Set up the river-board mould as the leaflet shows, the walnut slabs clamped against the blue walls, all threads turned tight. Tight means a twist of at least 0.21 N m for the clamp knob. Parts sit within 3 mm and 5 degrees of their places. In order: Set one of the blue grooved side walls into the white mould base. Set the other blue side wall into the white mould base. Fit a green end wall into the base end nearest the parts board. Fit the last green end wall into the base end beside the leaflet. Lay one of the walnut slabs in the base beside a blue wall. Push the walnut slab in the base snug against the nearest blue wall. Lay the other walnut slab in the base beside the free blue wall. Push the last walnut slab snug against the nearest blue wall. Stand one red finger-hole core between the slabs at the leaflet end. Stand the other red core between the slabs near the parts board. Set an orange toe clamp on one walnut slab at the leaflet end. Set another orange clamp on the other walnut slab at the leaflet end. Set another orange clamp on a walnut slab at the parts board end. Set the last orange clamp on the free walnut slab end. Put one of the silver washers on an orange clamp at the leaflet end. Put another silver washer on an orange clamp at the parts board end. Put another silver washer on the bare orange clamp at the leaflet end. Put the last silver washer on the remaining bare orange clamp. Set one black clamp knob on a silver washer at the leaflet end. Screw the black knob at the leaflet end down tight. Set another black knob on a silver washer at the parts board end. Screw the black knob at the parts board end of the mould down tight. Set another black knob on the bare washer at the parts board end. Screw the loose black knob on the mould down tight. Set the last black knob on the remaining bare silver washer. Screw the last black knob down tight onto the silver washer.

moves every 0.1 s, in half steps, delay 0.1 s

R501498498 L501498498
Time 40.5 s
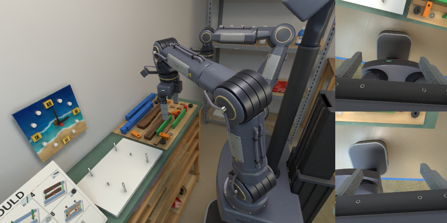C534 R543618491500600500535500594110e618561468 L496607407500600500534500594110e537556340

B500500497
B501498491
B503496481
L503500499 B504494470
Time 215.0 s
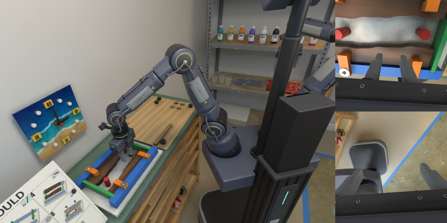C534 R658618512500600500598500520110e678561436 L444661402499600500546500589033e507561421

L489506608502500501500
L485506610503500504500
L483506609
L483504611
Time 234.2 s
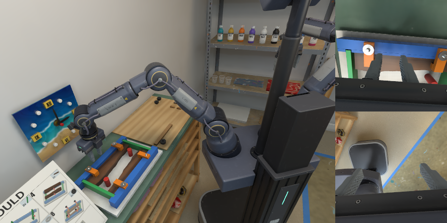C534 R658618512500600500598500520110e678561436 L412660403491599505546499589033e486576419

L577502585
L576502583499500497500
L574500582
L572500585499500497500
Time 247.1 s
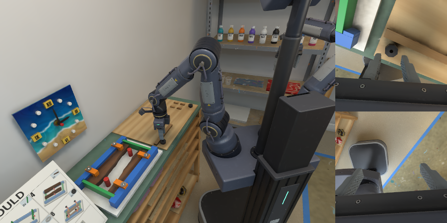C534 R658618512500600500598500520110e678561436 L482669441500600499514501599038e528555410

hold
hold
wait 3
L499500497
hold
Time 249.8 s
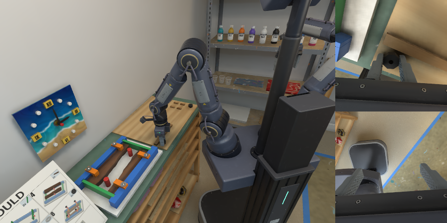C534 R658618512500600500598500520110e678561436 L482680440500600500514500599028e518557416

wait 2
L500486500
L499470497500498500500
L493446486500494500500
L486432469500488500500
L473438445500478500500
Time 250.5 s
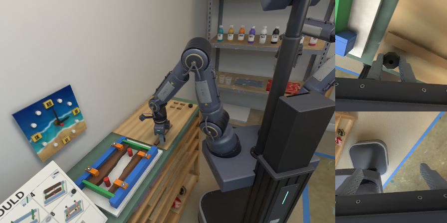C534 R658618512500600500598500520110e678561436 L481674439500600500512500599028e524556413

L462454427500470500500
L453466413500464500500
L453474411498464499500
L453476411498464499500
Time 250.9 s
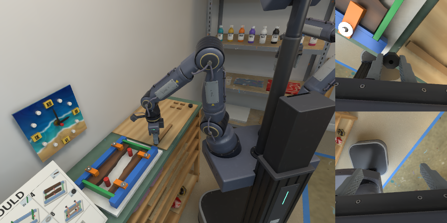C534 R658618512500600500598500520110e678561436 L474664425500600500492500600029e531555410

L453476411499464502500
L453476411499462502500
L453478411498462499500
L453478411498464499500
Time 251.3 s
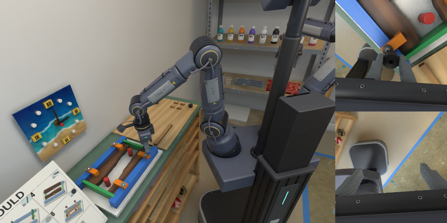C534 R658618512500600500598500520110e678561436 L464659407500600500466500594028e528555413

L453476411500464500500
L454474410499462502500
L453478411499462502500
L455484412499464502500
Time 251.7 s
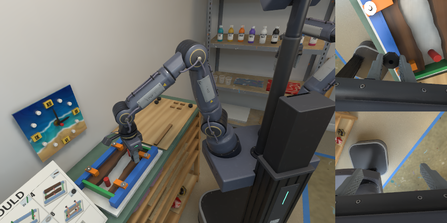C534 R658618512500600500598500520110e678561436 L454654388501600500442500581028e516558418

L455494417500466500500e420538506
L466520435498474499500
L479542455498482499500
L492542480499492502500
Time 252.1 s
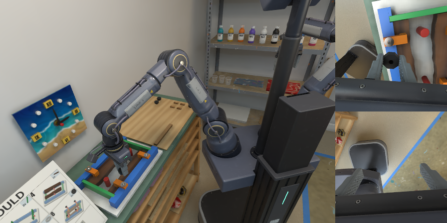C534 R658618512500600500598500520110e678561436 L446653371501600500424501565028e499565419

L498528495
L502514501
hold
hold
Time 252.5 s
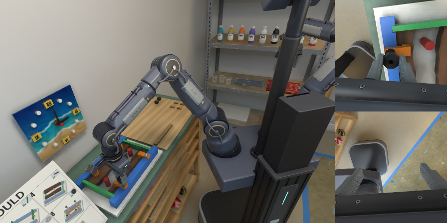C534 R658618512500600500598500520110e678561436 L444660369500600500422501562028e495568419

hold
hold
hold
L502498501
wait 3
L503500499
L503506499
L504510497
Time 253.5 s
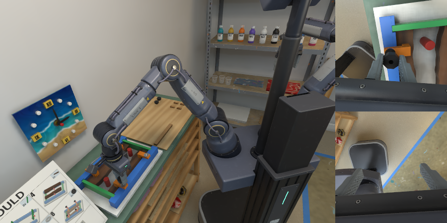C534 R658618512500600500598500520110e678561436 L445660369500600500422501562028e495568419

L503512499
L502510501
L500508500
hold
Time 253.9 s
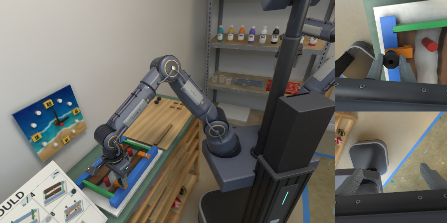C534 R658618512500600500598500520110e678561436 L445662369500600499422500562028e494569419

hold
L502502501500540500500
L502502501500582500500
L502502501501602498500
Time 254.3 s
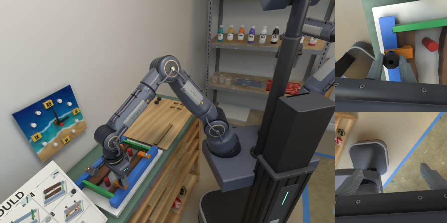C534 R658618512500600500598500520110e678561436 L445663369500600499428501569028e494569419

L502502501501604498500
L503502499500602500500
L503502499501606498500
L503502499501604498500
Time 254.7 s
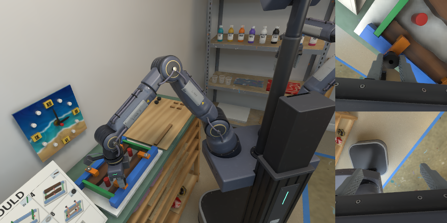C534 R658618512500600500598500520110e678561436 L445663369500600499492501600028e495568417

L503502499501604498500
L503502499501604498500
L503502499501606498500
L503502499501606498500
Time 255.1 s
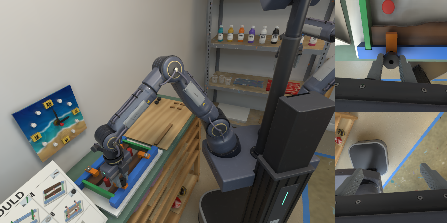C534 R658618512500600500598500520110e678561436 L445663369500600500561500580028e496568415

L503502499501604498500
L503502499501604498500
L503502499499606497500
L503502499499606497500
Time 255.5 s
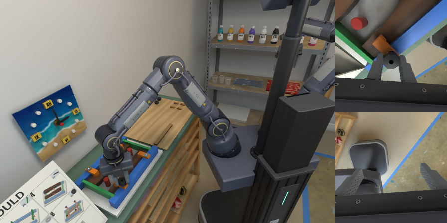C534 R658618512500600500598500520110e678561436 L445663369500600500598500518028e497567414

L501502498499598497500
L501502498499564497500
hold
hold
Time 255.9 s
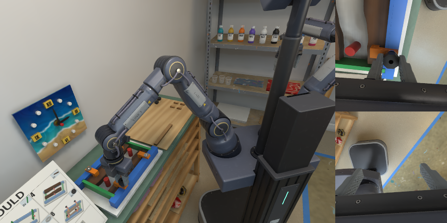C534 R658618512500600500598500520110e678561436 L445663369500600500590500456028e498567412

hold
L500500500500500500500
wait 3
L500500500500500500510
hold
hold
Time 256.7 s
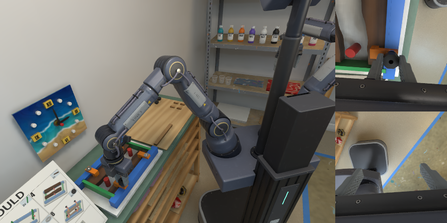C534 R658618512500600500598500520110e678561436 L445663369500600500589500454030e498567412

hold
L503498499498484499500
L503500499499444497500
L503500499500410500500
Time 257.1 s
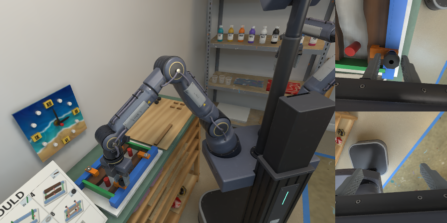C534 R658618512500600500598500520110e678561436 L445663369500600499592500462038e498567412

L500500500500392500500
L502498501500390500500
L500500500500388500500
L503500499499392502500
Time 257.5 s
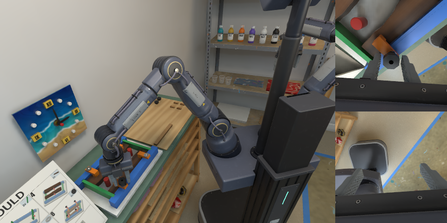C534 R658618512500600500598500520110e678561436 L445663369501600500593499537038e497568414

L501498498499392502500
L502498501500390500500
L500500500500392500500
L500500500500392500500
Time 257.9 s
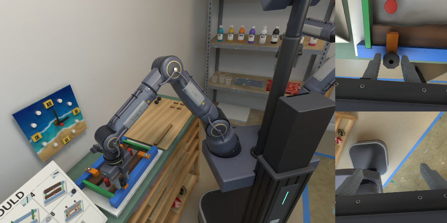C534 R658618512500600500598500520110e678561436 L445663369500600500541500591038e496568416

L502498501500390500500
L502498501500390500500
L502500501500392500500
L500500500500390500500
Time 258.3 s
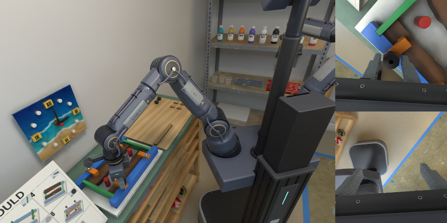C534 R658618512500600500598500520110e678561436 L445663369500600500464500593038e494569418

L500498500500392500500
L500498500500388500500
L503500499498390499500
L503500499497392501500
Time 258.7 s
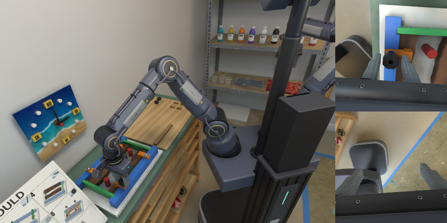C534 R658618512500600500598500520110e678561436 L445663369501600500408501540038e492570420

L502498501499392502500
L502498501499390502500
L501500498500390500500
L500500500500392500500
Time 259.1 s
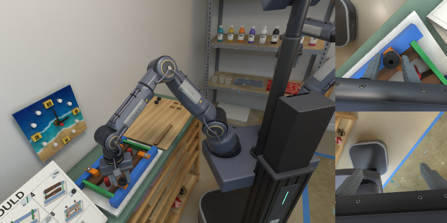C534 R658618512500600500598500520110e678561436 L445663369501600499407500463038e491571423

L500498500499392502500
L502498501499406502500
L503500499500446500500
hold
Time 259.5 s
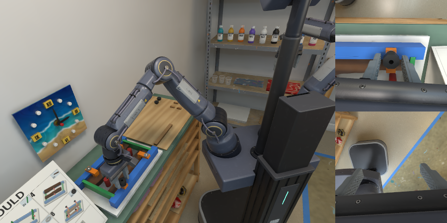C534 R658618512500600500598500520110e678561436 L445663369500600499452500412038e488574426

hold
L502498501
L502498501500500500461
hold
hold
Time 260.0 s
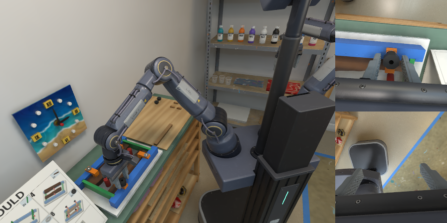C534 R658618512500600500598500520110e678561436 L445663369501600500454500411038e487574427

hold
hold
hold
L500500500500518500500
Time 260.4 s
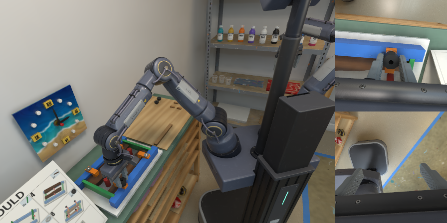C534 R658618512500600500598500520110e678561436 L445663369501600500454500411028e487574427

L500500500500558500500
L500500500500592500500
L500500500502608501500
L500500500502610501500
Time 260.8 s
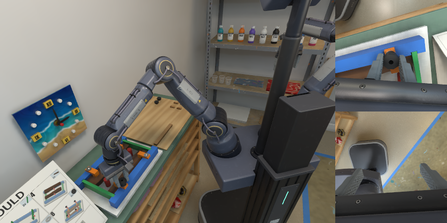C534 R658618512500600500598500520110e678561436 L445663369501600499420500440028e489573425

L502500501500610500500
L502500501501610498500
L502500501501608498500
L502500501501610498500
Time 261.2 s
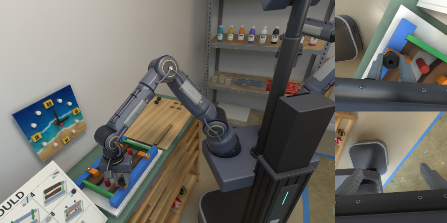C534 R658618512500600500598500520110e678561436 L445663369500600499401500514028e492570421

L502500501501610498500
L502500501501610498500
L502500501501610498500
L502500501501608498500
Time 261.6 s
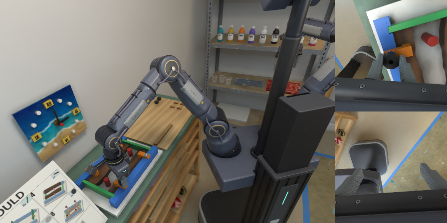C534 R658618512500600500598500520110e678561436 L445663369499600499440500580028e494569419

L502500501499610497500
L502500501499608497500
L503500499499610497500
L503500499499610497500
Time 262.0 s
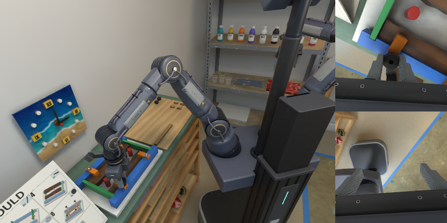C534 R658618512500600500598500520110e678561436 L445663369499600500514500599028e495568416

L503500499499608497500
L503500499499608497500
L503500499499610497500
L503500499499610497500
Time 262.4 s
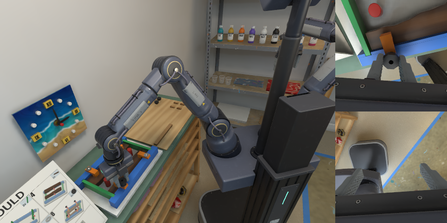C534 R658618512500600500598500520110e678561436 L445664369500600500580500559028e496568415

L503500499498608499500
L503500499498610499500
L502500501498610499500
L501500498498594499500
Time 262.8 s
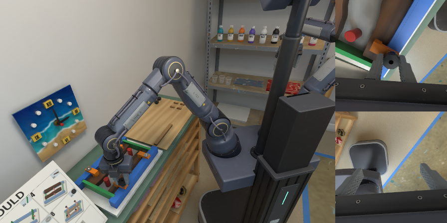C534 R658618512500600500598500520110e678561436 L445664369500600500599500486028e497567413

L501500498498554499500
hold
hold
L500500500498500499510
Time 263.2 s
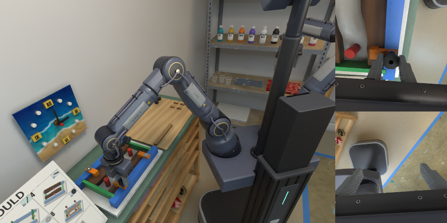C534 R658618512500600500598500520110e678561436 L445664369500600500589500454028e497567412

hold
hold
hold
L503498499500496500500
L503498499500464500500
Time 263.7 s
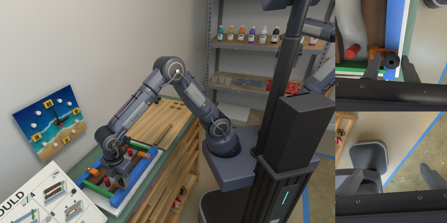C534 R658618512500600500598500520110e678561436 L445664369501600500589499454038e497567412

L503498499500424500500
L500500500497398501500
L500500500497390501500
L501500503500390500500
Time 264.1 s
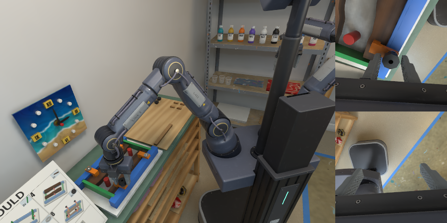C534 R658618512500600500598500520110e678561436 L445664369501600500600499497038e497568413

L502498501500388500500
L501498498500388500500
L500498500499392502500
L500500500499392502500
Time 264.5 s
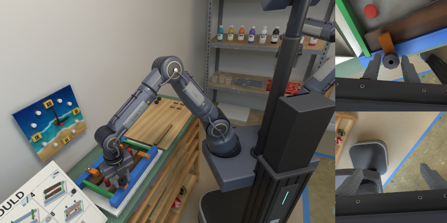C534 R658618512500600500598500520110e678561436 L445664369501600500572500569038e496568415

L502500501500390500500
L502500501500390500500
L500498500500392500500
L502498501500392500500
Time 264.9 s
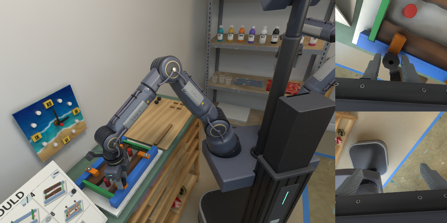C534 R658618512500600500598500520110e678561436 L445664369501600500502500600038e494569417

L503498499500392500500
L503500499500390500500
L500500500499392502500
L500500500497390501500
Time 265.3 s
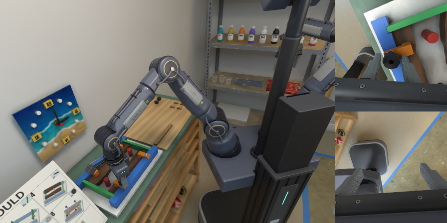C534 R658618512500600500598500520110e678561436 L445664369501600500432500573038e493570419

L502498501500388500500
L502498501500392500500
L501498498499390502500
L500500500499392502500
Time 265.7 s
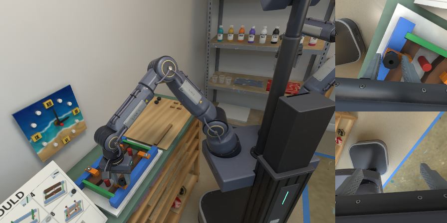C534 R658618512500600500598500520110e678561436 L445664369501600500400501502038e491571422

L502500501500388500500
L502498501500390500500e490508511
L501498498500394500500
L501498498499428502500
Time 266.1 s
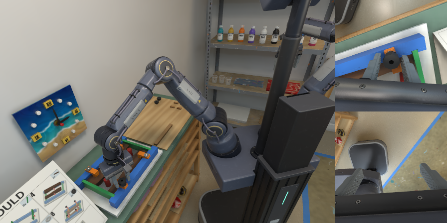C534 R658618512500600500598500520110e678561436 L445664369501600500428500431038e489573425

L502500501500468500500
L502500501500494500500
hold
L501498498500500500461
